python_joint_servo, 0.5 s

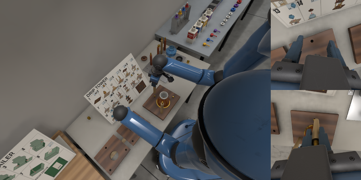R joints -23 3 106 -1 -101 7, 446 -65 185, 13 3 -99, 26 -96 0, 18. L joints 4 -3 100 11 -81 -34, 485 202 131, 29 -17 -94, -50 -87 0, 61. Torso joints 763. Base. Camera 144 336 988, 40 -31 -86, -76 -63 -12
right.servo_j([-0.404, 0.045, 1.856, -0.023, -1.767, 0.130])
right.gripper.move(0.018)
left.servo_j([0.072, -0.045, 1.752, 0.196, -1.418, -0.592])
left.gripper.move(0.061)
torso.move(0.763)
base.move(0.000, 0.000, 0.000)

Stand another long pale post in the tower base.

right.servo_j([-0.426, 0.028, 1.802, -0.020, -1.695, 0.154])
right.gripper.move(0.000)
